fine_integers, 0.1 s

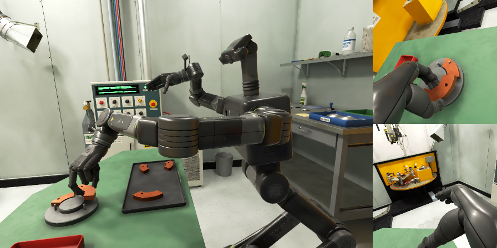R 437 -206 339, 62 52 -59, 76 -60 27, 96, tips 15 -12 123, 21 106 124, 4 106 125, -13 107 122, -28 104 102. L 632 223 53, 0 0 -100, -63 -77 0, 26, tips 15 -26 124, 23 -67 125, 6 -67 125, -10 -43 56, -22 -42 51. Base. Camera 339 839 371, -4 -98 -21, -100 5 -4
43673,-20599,33856,-23193,-13188,-13269,9600,1493,-1202,12307,2112,10563,12425,394,10632,12533,-1255,10667,12163,-2816,10435,10224,63211,22348,5313,-29578,10539,67,2614,1469,-2617,12372,2294,-6731,12477,647,-6733,12534,-1006,-4318,5575,-2177,-4154,5118,0,0,0

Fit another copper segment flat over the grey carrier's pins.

43665,-20626,33845,-23194,-13196,-13271,9600,1492,-1200,12307,2112,10562,12425,393,10631,12533,-1256,10666,12164,-2816,10434,10224,63301,22306,5199,-29490,10653,267,1131,1541,-4112,11975,2229,-5972,12283,604,-5964,12266,-1019,-4349,5549,-2104,-4067,5198,-19,-22,-1
